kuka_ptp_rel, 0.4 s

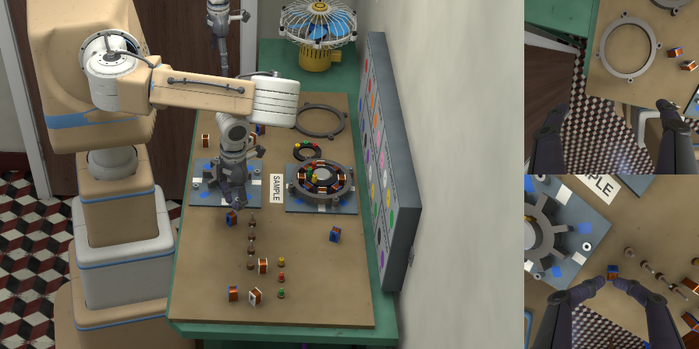R joints 91 27 -126 124 -59 -18 -107, 262 -222 900, 0 0 -100, 33 -94 0, 10, tips 0 -17 143, 0 9 142. L joints 108 37 -123 119 -64 2 -102, 336 270 988, 0 0 -100, 0 -100 0, 126, tips 0 75 146, 0 -74 147. Torso joints 607. Base. Camera -11 -1385 2049, 21 72 -66, 97 -26 3

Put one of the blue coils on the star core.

R: PTP_REL {A1 -1.15, A2 0.90, A3 0.39, A4 -0.58, A5 -0.19, A6 -0.53, A7 -1.01}
R: GRIP(29.4)
R: SET_thumb({thumb_x 0.0, thumb_y -9.8, thumb_z 3.3})
R: SET_index({index_x 0.0, index_y 17.3, index_z 6.0})
L: PTP_REL {A1 -0.06, A2 -0.03, A3 -0.01, A4 -0.02, A5 0.03, A6 -0.05, A7 0.01}
